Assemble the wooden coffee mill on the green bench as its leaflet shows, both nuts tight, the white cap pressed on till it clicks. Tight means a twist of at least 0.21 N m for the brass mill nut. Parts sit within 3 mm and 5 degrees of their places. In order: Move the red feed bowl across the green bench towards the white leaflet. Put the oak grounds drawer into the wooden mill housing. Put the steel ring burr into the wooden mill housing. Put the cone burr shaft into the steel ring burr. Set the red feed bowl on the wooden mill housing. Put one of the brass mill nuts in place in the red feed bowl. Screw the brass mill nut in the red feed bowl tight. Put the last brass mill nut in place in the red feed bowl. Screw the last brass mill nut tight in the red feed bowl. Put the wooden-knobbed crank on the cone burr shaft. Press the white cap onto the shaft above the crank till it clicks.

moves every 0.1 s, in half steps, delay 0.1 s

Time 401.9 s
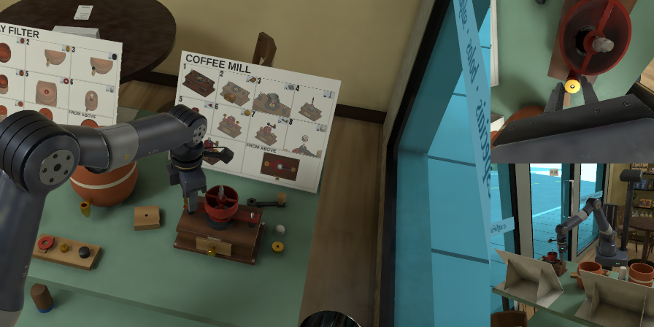C546 R479729435500600499539499408034e433631375

hold
hold
hold
hold
R500498500500526500500
R500498500500556500500
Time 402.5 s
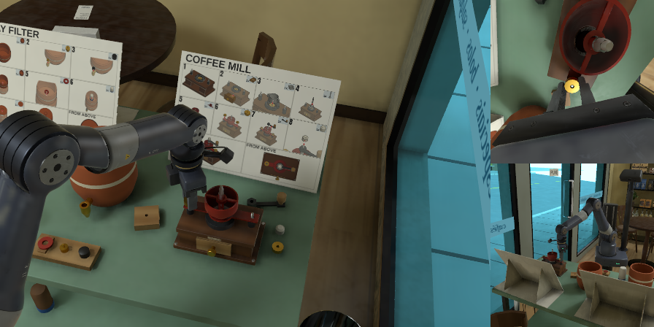C546 R479728435500600499539499408027e433631376

R500498500500580500500
R500500500500594500500
R500500500500602500500
R500500500500604500500
R500500500500602500500
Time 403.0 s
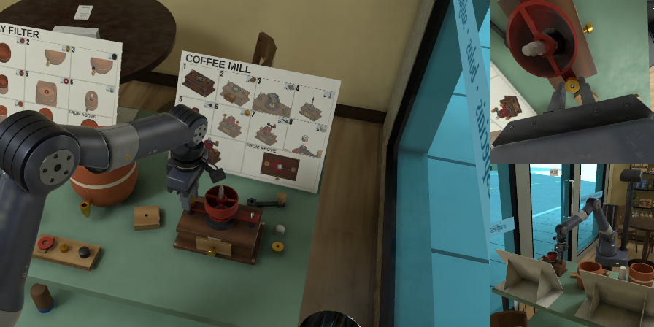C546 R479729435500600499455499411027e433631376

R500498500500602500500
R500500500500602500500
R500500500500604500500
R500500500500604500500
R500500500500602500500
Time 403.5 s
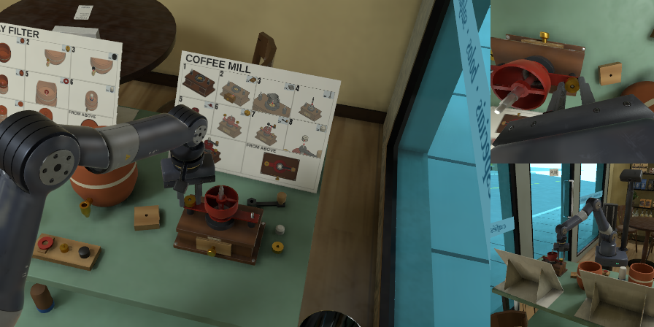C546 R479729435500600499401500487027e433631376

R500500500500604500500
R500500500500602500500
R500500500500604500500
R500500500500604500500
R500500500500604500500
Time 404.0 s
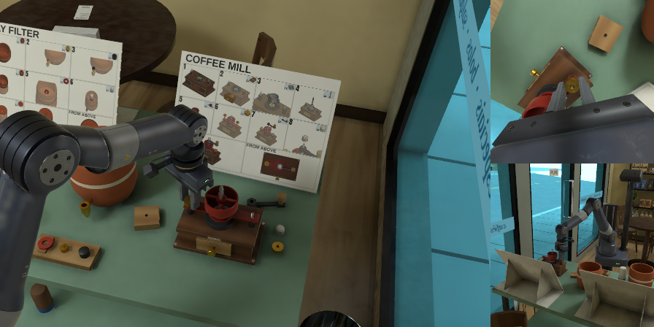C546 R479729435500600499434500575027e433631376

R500498500500604500500
R500498500500604500500
R500500500500604500500
R500500500500602500500
R500500500500604500500
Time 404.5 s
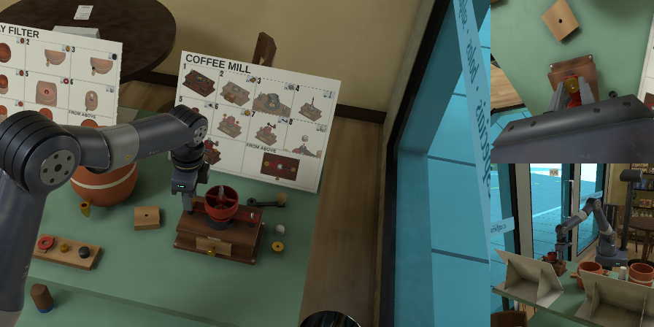C546 R479729435499600499517501599027e433631376

R500498500499604498500
R498498501499604498500
R498498501500604500500
R500500500502600499500
R501500497500578500500
